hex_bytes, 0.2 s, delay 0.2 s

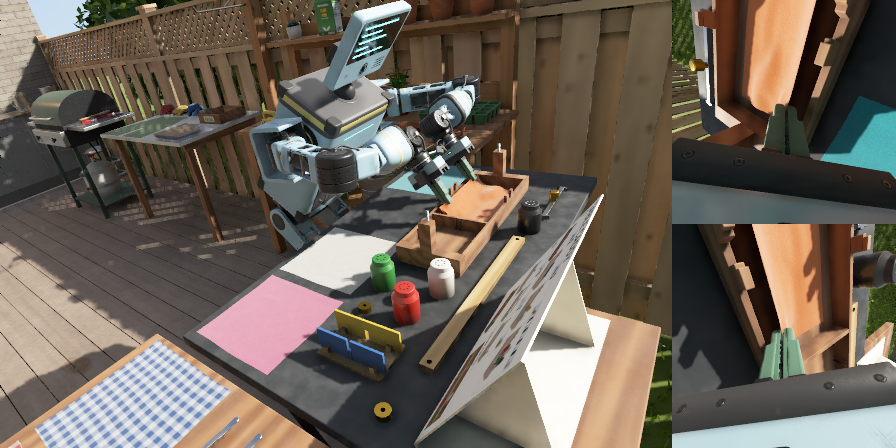R 233 561 1107, 45 82 -37, 64 -58 -51, 2. L 343 563 1243, 45 82 -35, -64 57 51, 2. Base. Camera 1425, -8 47 88, 99 17 0

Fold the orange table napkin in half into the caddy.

7FD8877AC800800800FF97FE7737B7800800800FE1800800800
